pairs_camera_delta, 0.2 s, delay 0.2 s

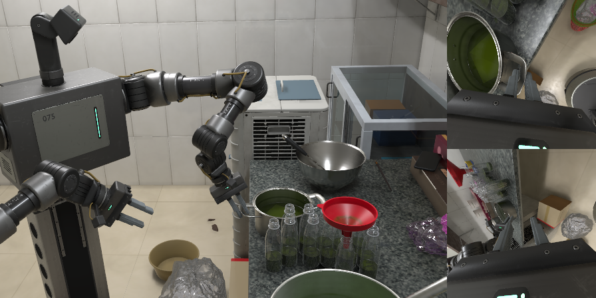R -217 186 1279, 77 43 47, -58 79 23, 38. L 62 202 1503, 49 83 27, -86 50 1, 14. Camera 1728, -3 -91 -42

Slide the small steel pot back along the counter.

R: position x=+0 y=+0 z=+0 | L: position x=+0 y=+0 z=+0 rotation rx=+0.0 ry=+0.0 rz=-0.1 grip=-14
